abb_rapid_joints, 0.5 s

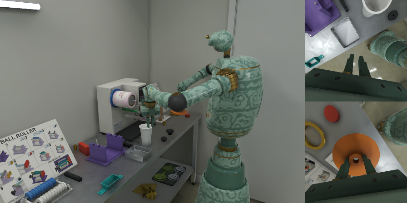R joints 66 75 -92 107 88 -72 12, 388 -416 869, 9 -3 -100, -72 69 -9, 39. L joints 77 46 -80 101 111 -108 29, 471 232 975, 0 0 -100, -85 -52 0, 16. Torso joints 385. Base. Camera 120 1532 1520, 24 -93 -28, -97 -25 -1
T_ROB_R: MoveAbsJ [66.3,74.8,-92.4,106.6,87.6,-71.7,12.2], vmax, fine, tool0;
T_ROB_R: g_MoveTo 39.2;
T_ROB_L: MoveAbsJ [76.5,46.3,-80.1,100.8,111.4,-107.7,29.5], vmax, fine, tool0;
T_ROB_L: g_MoveTo 15.5;
Set_torso [385.1];
Set_base [0.0,0.0,0.0];

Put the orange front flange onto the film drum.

T_ROB_R: MoveAbsJ [73.9,74.3,-87.6,128.3,78.4,-92.0,36.7], vmax, fine, tool0;
T_ROB_R: g_MoveTo 29.4;
Set_base [-0.1,-0.2,0.0];
